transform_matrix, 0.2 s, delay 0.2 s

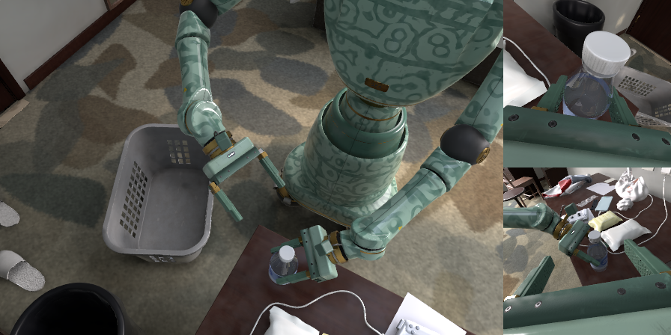R 575 -112 846, 31 85 -42, 94 -33 2, 110. L 634 -21 699, 53 -70 -49, -80 -60 0, 60. Camera 908 44 1551, -47 -25 -85, -48 88 1
right matrix: 0.120 0.943 0.312 0.575 0.402 -0.333 0.853 -0.112 0.908 0.023 -0.419 0.846; gripper: 0.110
left matrix: 0.294 -0.799 0.525 0.634 -0.388 -0.602 -0.698 -0.021 0.874 0.001 -0.487 0.699; gripper: 0.060

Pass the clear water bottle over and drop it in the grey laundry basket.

right matrix: 0.116 0.947 0.300 0.577 0.408 -0.321 0.855 -0.109 0.906 0.024 -0.423 0.847
left matrix: 0.295 -0.798 0.525 0.634 -0.386 -0.602 -0.699 -0.021 0.874 0.004 -0.486 0.718; gripper: 0.050
